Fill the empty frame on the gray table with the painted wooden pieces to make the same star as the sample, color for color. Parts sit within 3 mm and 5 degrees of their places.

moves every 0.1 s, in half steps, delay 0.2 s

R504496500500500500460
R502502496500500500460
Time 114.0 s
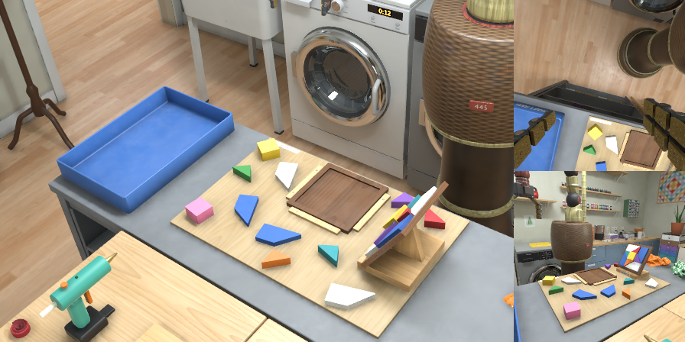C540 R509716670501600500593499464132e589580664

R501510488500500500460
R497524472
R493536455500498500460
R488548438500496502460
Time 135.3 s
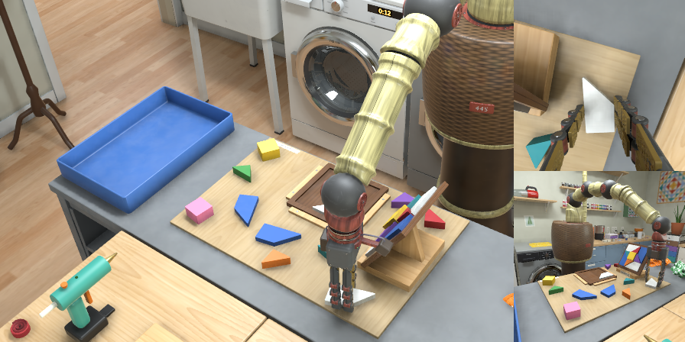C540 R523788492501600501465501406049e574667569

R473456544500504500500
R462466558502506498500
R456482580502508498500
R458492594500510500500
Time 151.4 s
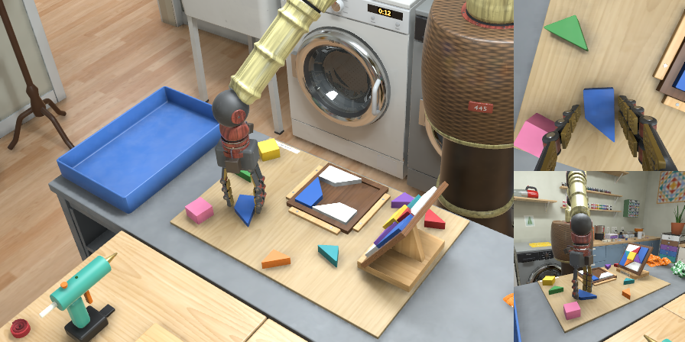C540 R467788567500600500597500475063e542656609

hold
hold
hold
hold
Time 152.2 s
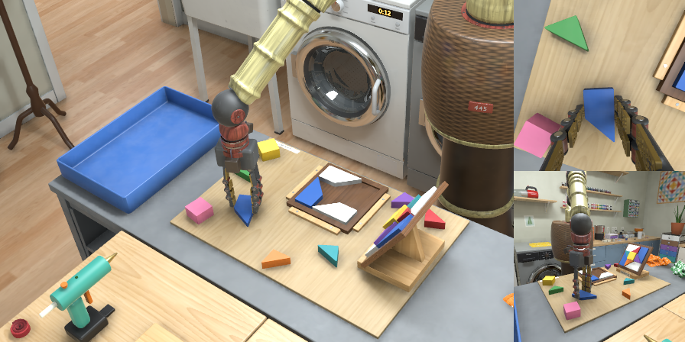C540 R467788567500600500597500475049e542656609

hold
hold
hold
hold
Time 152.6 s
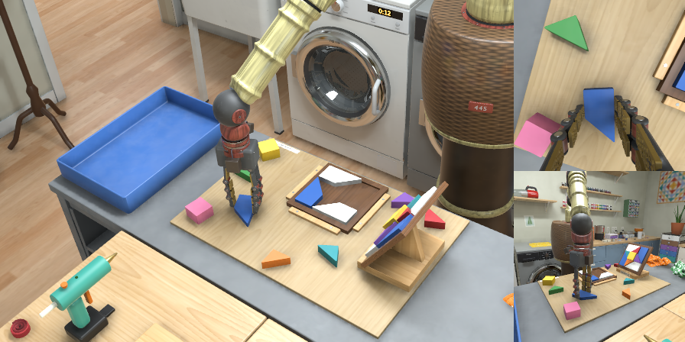C540 R467788567500600500597500475049e542656609

R502486502
R506474503500502500500
R516456502
R532450503500504500500
R556452504500508500500
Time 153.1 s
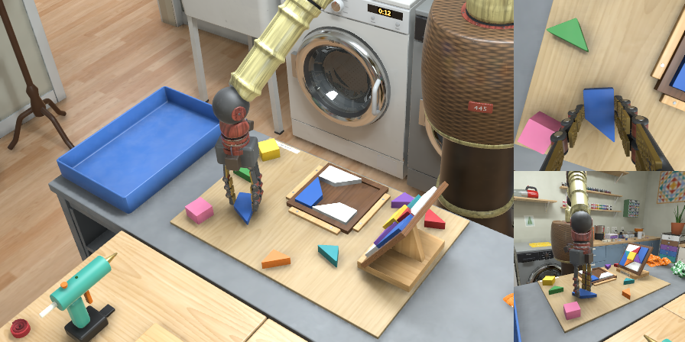C540 R468786568500600500597500475049e542654609

R580464506500514498500
R600480506500516498500
R612492507500518498500
R620498508500520498500
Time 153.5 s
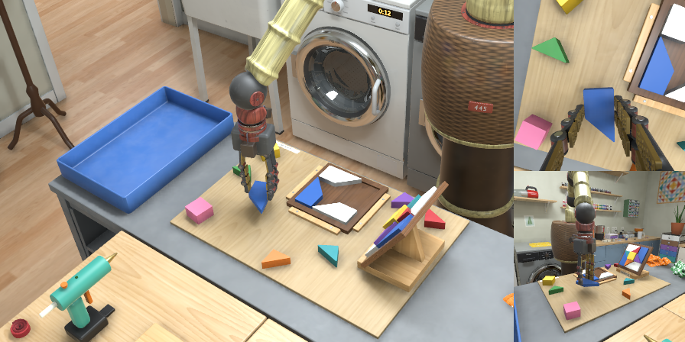C540 R480778568499600500595501468049e548640610

R620496508500520498500
R620496506500520498500
R620498508500520498500
R622498508500520498500
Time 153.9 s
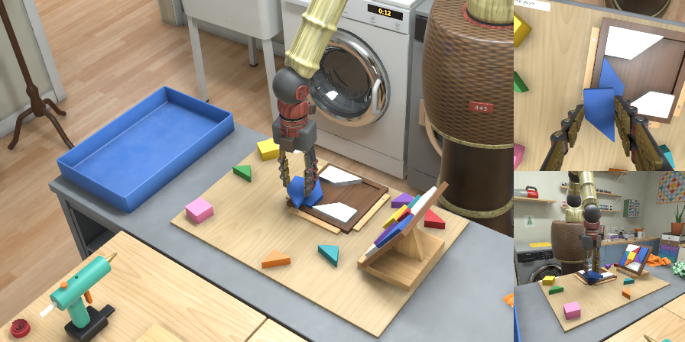C540 R504778569499600500589501455049e558628609

R618498508500518498500
R606506507500516498500
R590514507500514498500
R564516505500510498500
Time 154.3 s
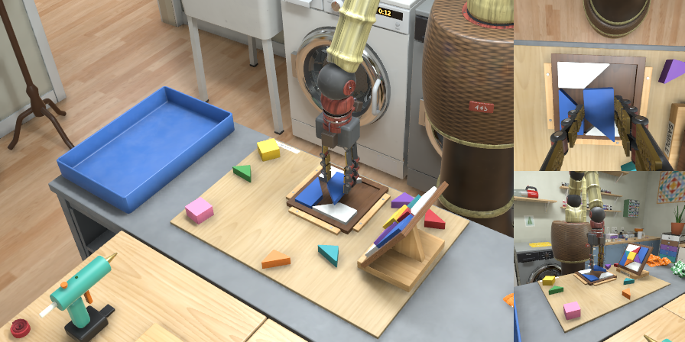C540 R528778571499600500582501443049e569619607

R540510502500506498500
R518502502
R508498503
hold
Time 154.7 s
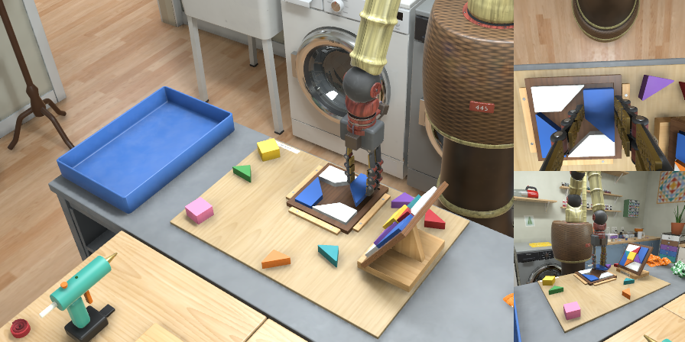C540 R540781571500600500578500438049e574618604

hold
R502502502
R502510502
R502516502
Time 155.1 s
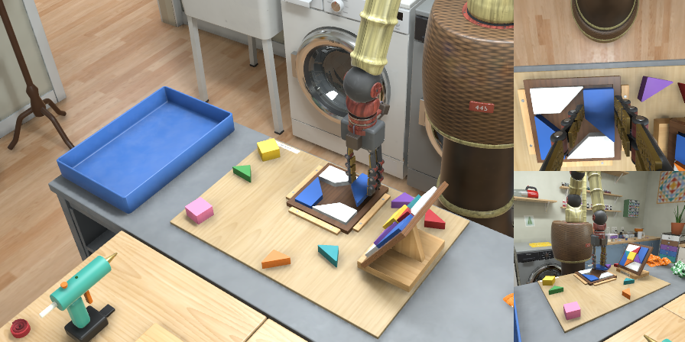C540 R540781572500600500578500438049e574618604

R502518500
R504514500
R508508501
R508504503
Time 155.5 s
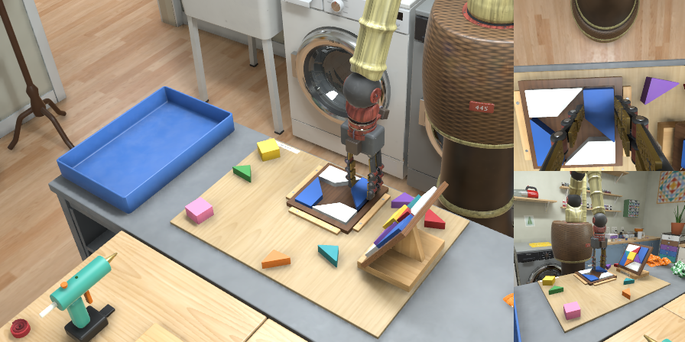C540 R540785572500600500578500438049e573621603

R506502503
hold
hold
R502500500500502500510
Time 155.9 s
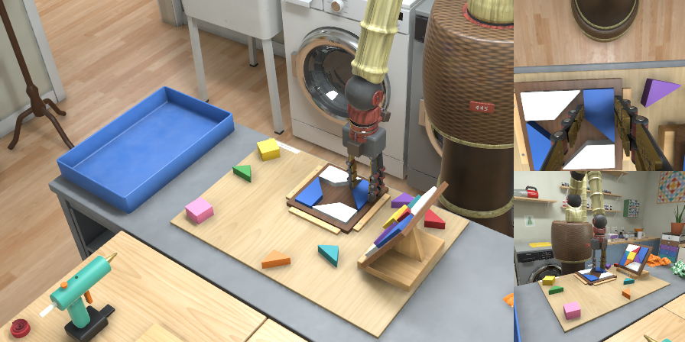C540 R541787572500600500578500438049e573622603

R502500500500502500507
hold
hold
hold
hold
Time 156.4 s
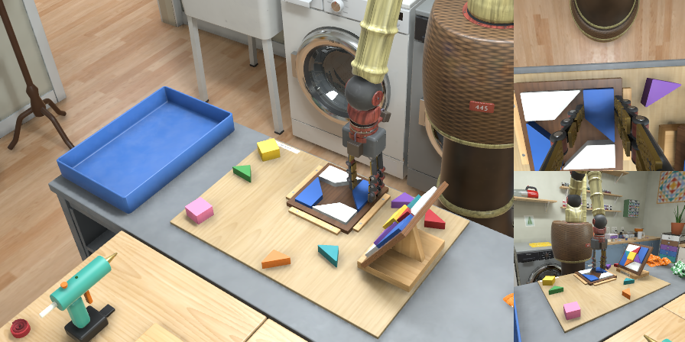C540 R541787572500600500578500437052e573622602

hold
hold
hold
R502496502
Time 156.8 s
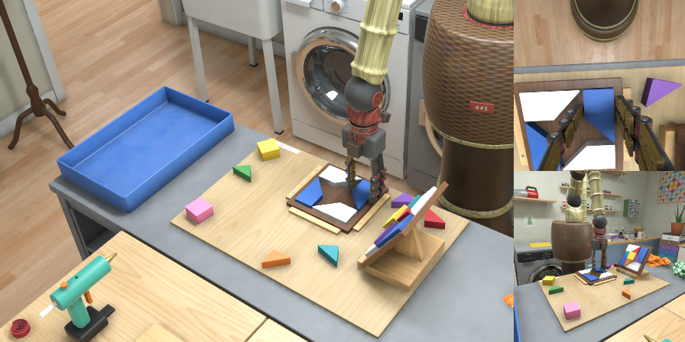C540 R541787572500600500578500437056e573622602

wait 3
R504486500
R504474500500500500492
R508458499500506500500
R516452498500516500500
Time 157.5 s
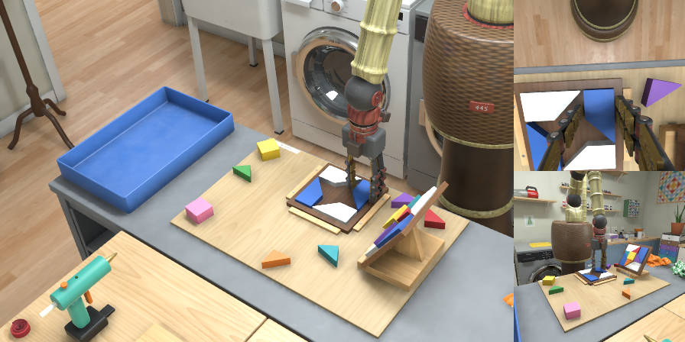C540 R541786572500600500578500437056e573622603

R529454491500532500500
R541464488500546500500
R550480483500558500500
R558492482500566500500
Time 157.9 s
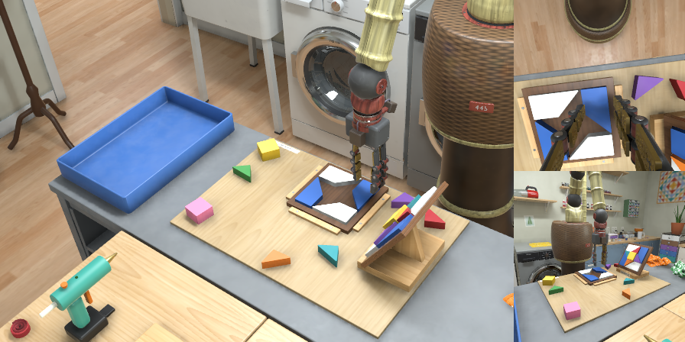C540 R544778571500600500570500429048e577615604

R560498480500570498500
R558498482498570498500
R552506483498562500500
R545512489500554500500
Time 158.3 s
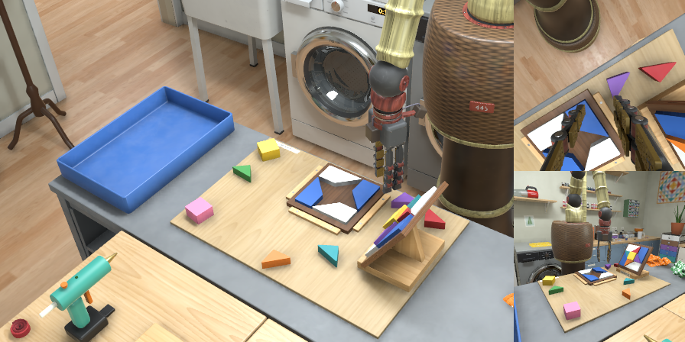C540 R555776567500600500532500405048e584612602

R533514491500538498500
R521510494500524498500
R510504499498512500500
hold
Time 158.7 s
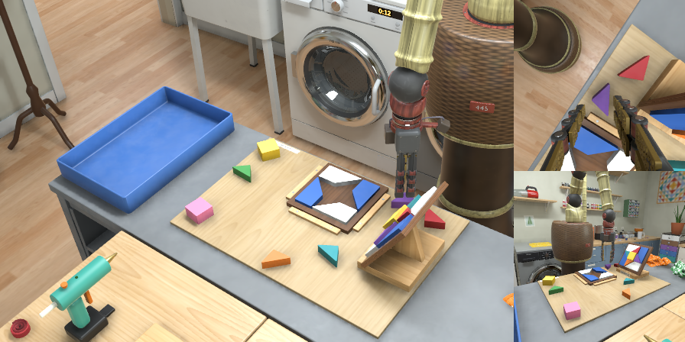C540 R564778564500600500494500400048e589613598

hold
hold
hold
hold
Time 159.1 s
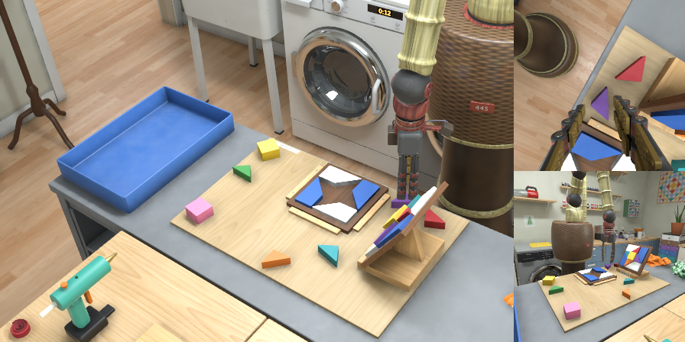C540 R565779563500600500489500401048e589613598

hold
R500498502
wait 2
R500496502
hold
R500502502
R500512502
R500520502
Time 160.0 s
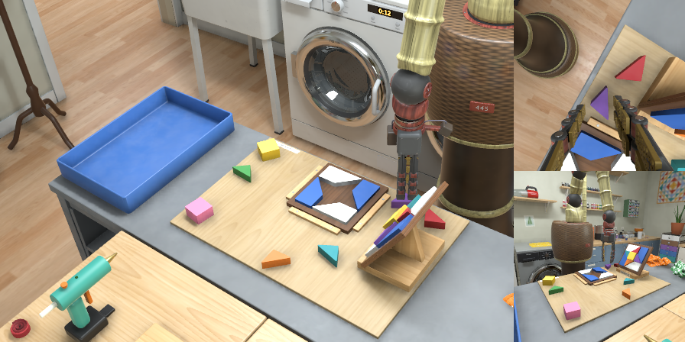C540 R564779563500600500489500401048e589614598

R500524502
R500522502500500500500
R502518502
R500508502500500500500
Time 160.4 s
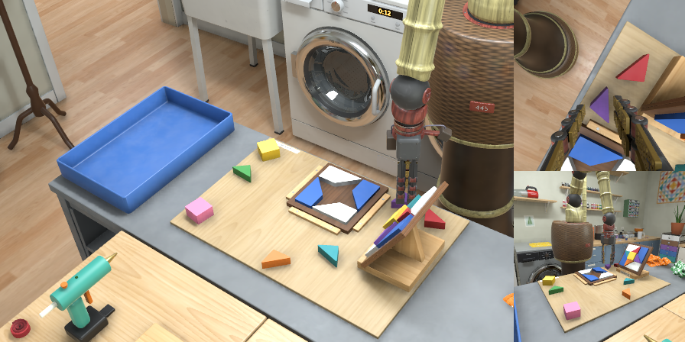C540 R564783563500600500489500401048e587617596

R502502502
hold
R502496502500500500481
hold
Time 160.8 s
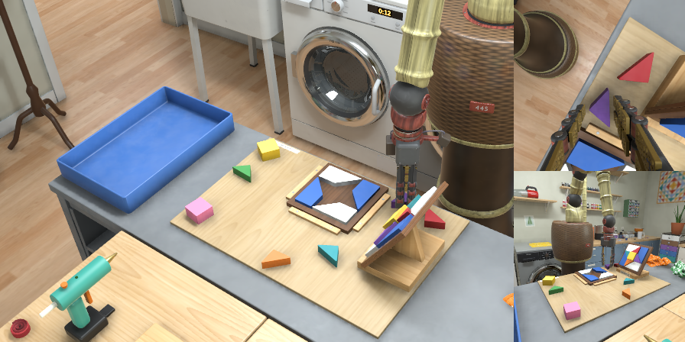C540 R564786563500600500489500401048e586619595

hold
hold
hold
hold
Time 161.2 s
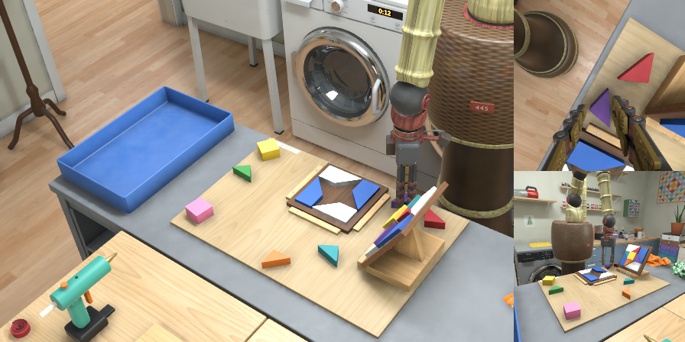C540 R564786563500600500489500401041e586619595

hold
hold
R502498502500500500494
hold
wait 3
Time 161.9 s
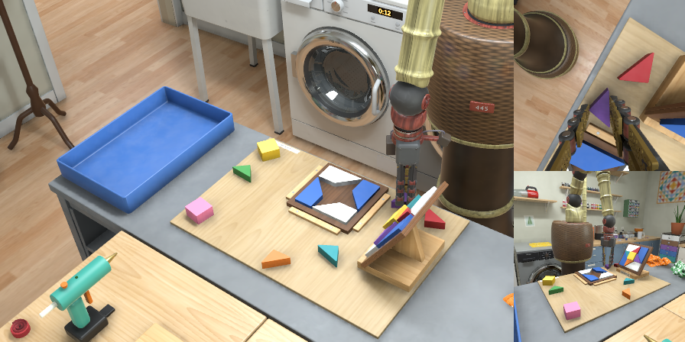C540 R564786563500600500489500401033e586619595

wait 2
R502486502
R500474502500502500500
R490460503500508500500
R479452508500518500500
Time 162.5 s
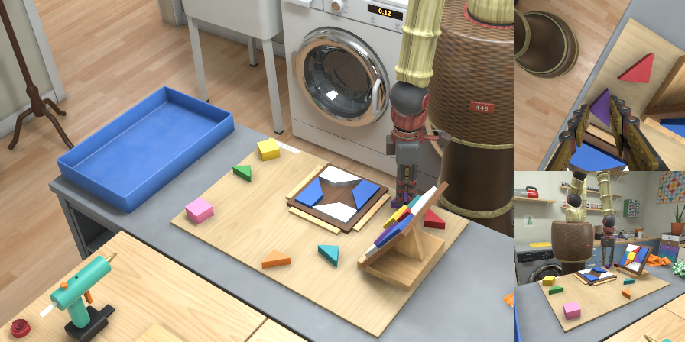C540 R564786564501600500489501401033e587619595

R460456516500534500500
R443468522500548500500
R429484529500562500500
R417492530500570500500
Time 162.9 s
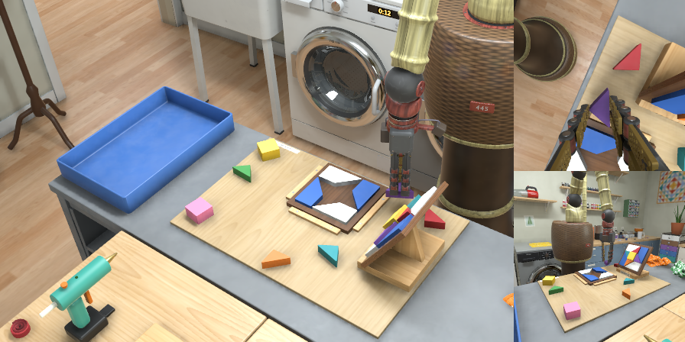C540 R560777565500600500476500403033e586613600

R412498531502574500500
R414498533502576502500
R414496533500576502500
R416494532500574502500
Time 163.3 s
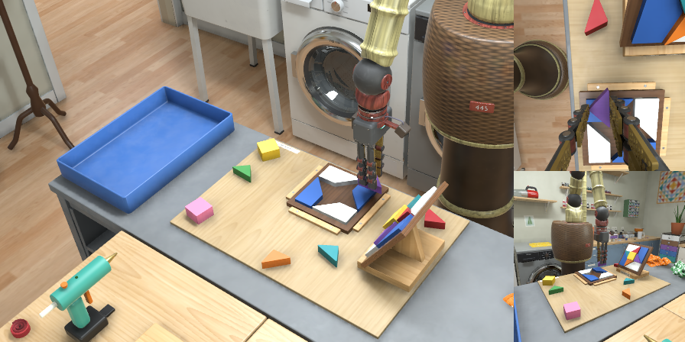C540 R544776571502600500434501425033e578614605

R426498531502566502500
R439502524502556502500
R456506516500540502500
R475506509500524502500
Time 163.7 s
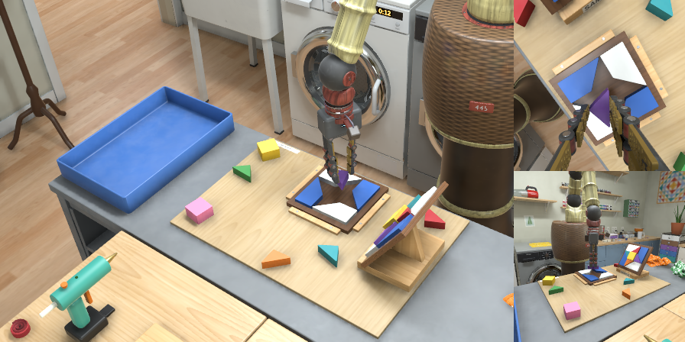C540 R526776577501600500405501468033e569617610

R491502507500512502500
hold
hold
hold
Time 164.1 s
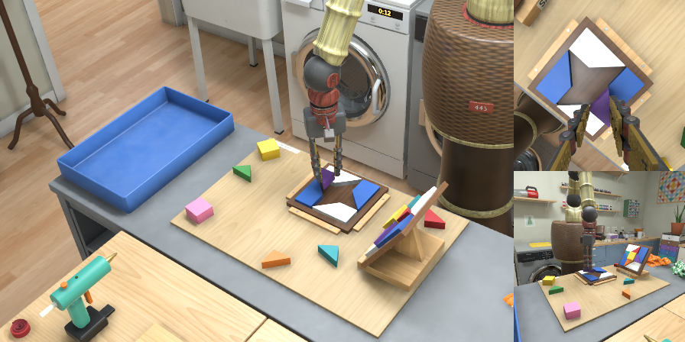C540 R519778579501600500401501488033e565619612

hold
hold
hold
hold
hold
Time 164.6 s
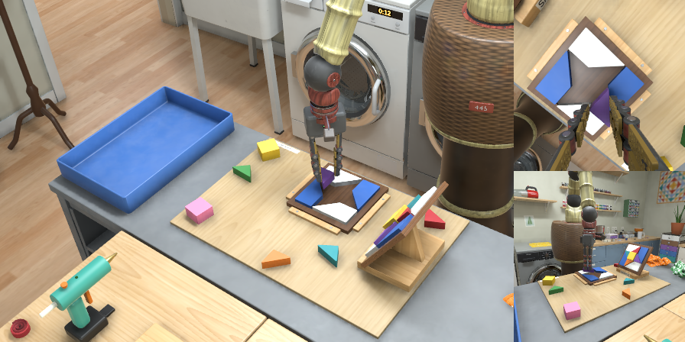C540 R519778579500600500401500489033e565619612

R504502500
R504510498
R504518498
R502520500
R502518504
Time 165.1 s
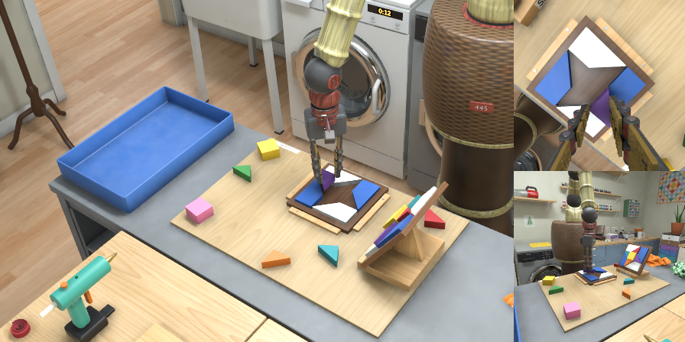C540 R520779579500600500401500489033e565620612

R499516506
R499510506
R501506506
R502502504
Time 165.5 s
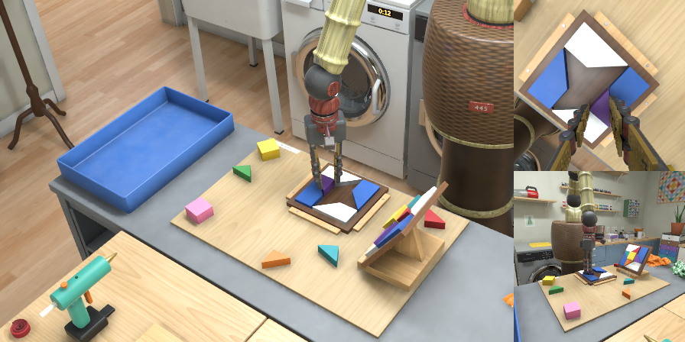C540 R519784580500600500401500489033e563623611

R502500502
R502498500
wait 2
R502498500500500500510
R502498500500500500507
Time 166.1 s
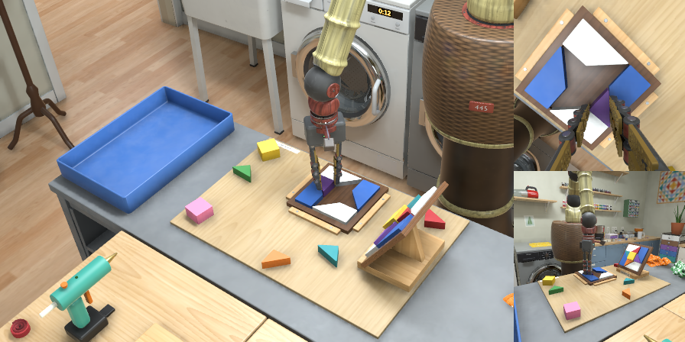C540 R519785580500600500401500489033e562625611

hold
hold
R504498502
hold
hold
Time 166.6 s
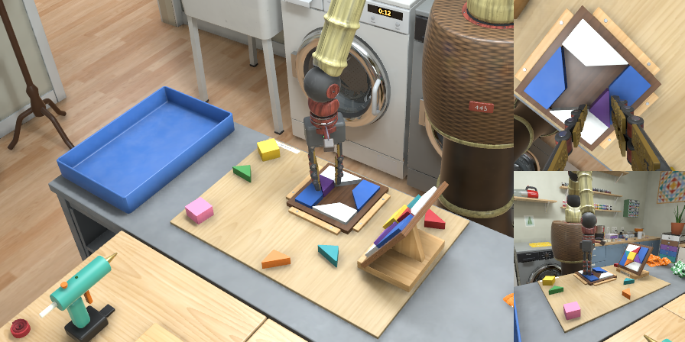C540 R519785580501600500401501489043e562625611

hold
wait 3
R502486500
R502474498500498500507
R497458492500492500500
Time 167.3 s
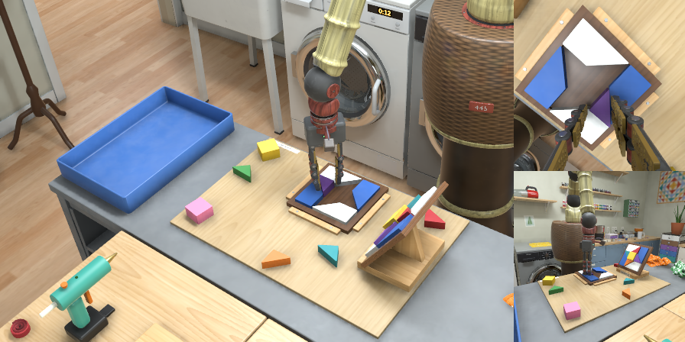C540 R519785580501600500401501489040e562625611

R490452479500482500500
R476460457500466500500
R468478440500452500500
R458492423500438500500
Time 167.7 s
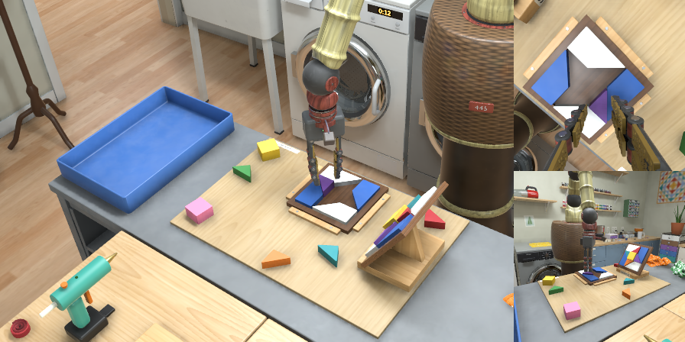C540 R518778578500600500402500483042e564621611

R453496413500430500500
R449496408500426500500
R451496411500424502500
R451494409498424502500
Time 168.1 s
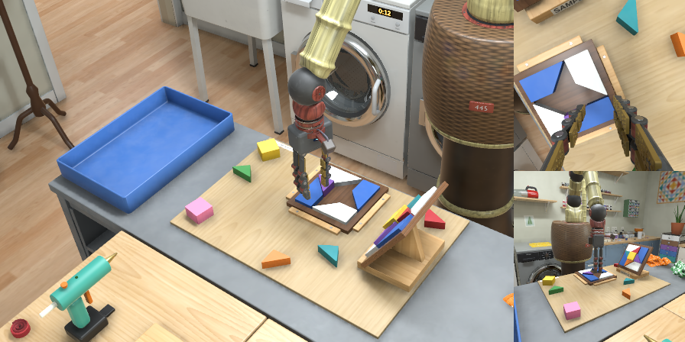C540 R509776563501600501417501444047e562626605

R451494411498426502500
R449494408498426502500
R451498411498426502500
R456506419498434500500
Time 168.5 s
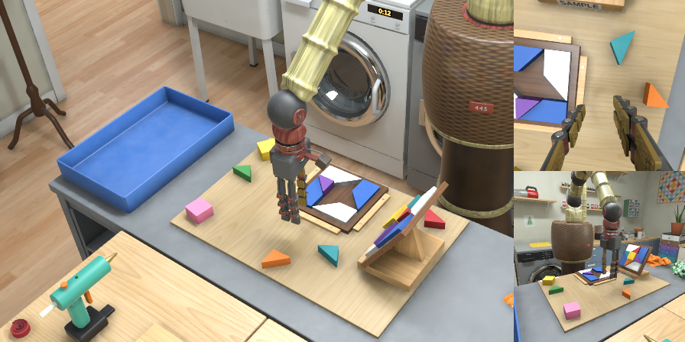C540 R498776544501600501458501409047e559638596

R465514432498444500500
R477514453498460502500
R485506472498474502500
R495498489498488502500
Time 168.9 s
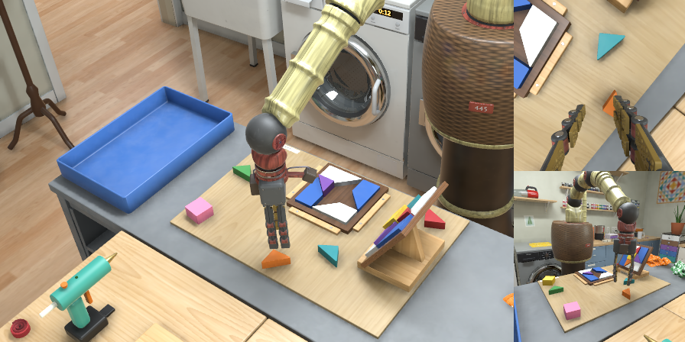C540 R488778526502600501504501400047e555656588

hold
hold
hold
hold
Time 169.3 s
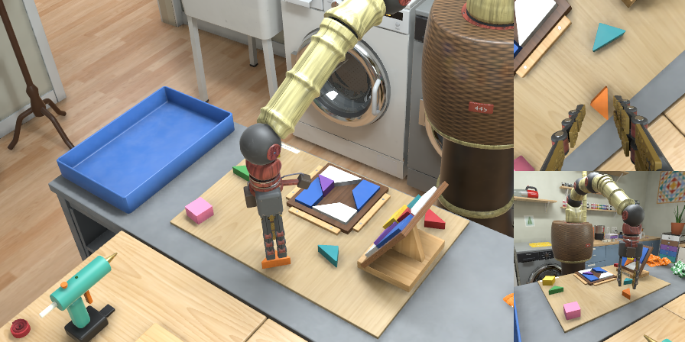C540 R486779522501600501516500401047e555662587

hold
hold
R504496504
hold
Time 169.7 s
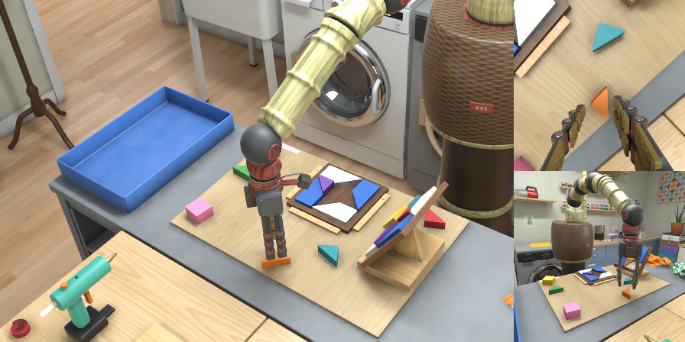C540 R486779522501600500516500401047e555662587

hold
hold
R504504502
R504514502
R504524504
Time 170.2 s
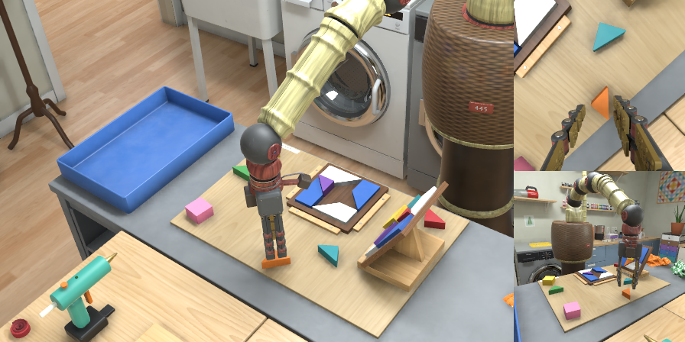C540 R486779523501600500516500401047e555662587

R502524502
R502518502
R504512502
R504502502500500502500
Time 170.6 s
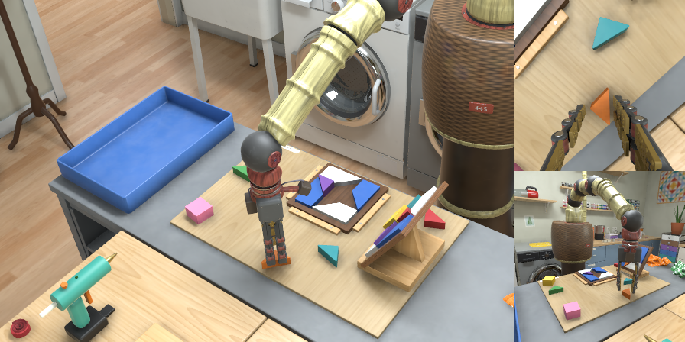C540 R486785523501600500516500401047e554666587

hold
hold
R504496502500500500481
R504496502
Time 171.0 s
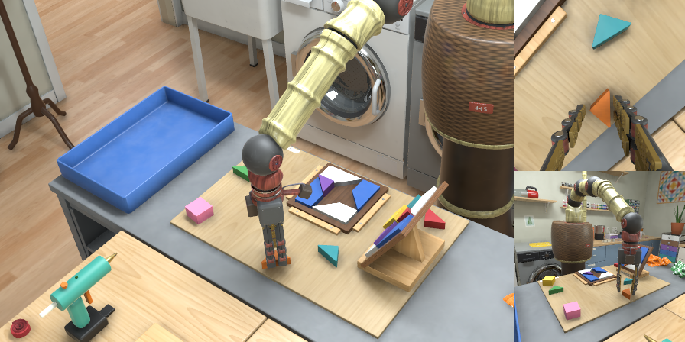C540 R486786523500600501516500401047e554667587

hold
hold
hold
hold
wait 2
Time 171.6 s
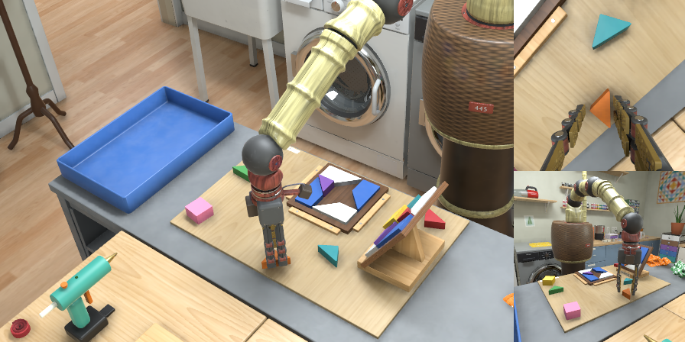C540 R486786523500600501516501401047e554668586

hold
hold
hold
R504496502500500500494
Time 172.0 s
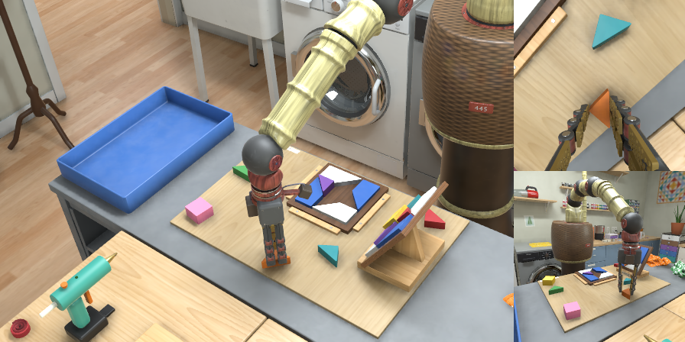C540 R486786523500600501516501401034e554668586

hold
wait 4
R504484502
R506472503500498500500
R507456507500490502500
